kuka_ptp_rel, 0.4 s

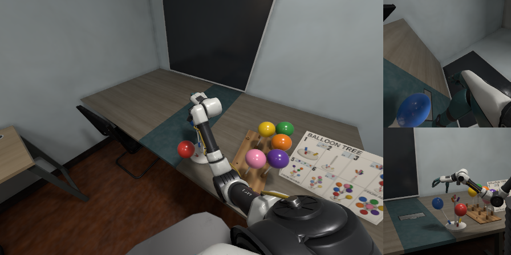R joints 29 11 101 1 -62 -13, 630 -328 321, 49 -30 -82, 87 19 45, 96, tips 16 -12 123, 21 105 125, 4 106 125, -12 107 122, -27 102 104. Torso joints 394. Base. Camera 74 -38 750, 66 -30 -69, -42 -91 0

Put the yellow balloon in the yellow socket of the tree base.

PTP_REL {A1 -0.62, A2 0.67, A3 1.15, A4 0.51, A5 -0.31, A6 0.43}
SET_base({forward -30.7, left -20.2, turn_left -2.50})
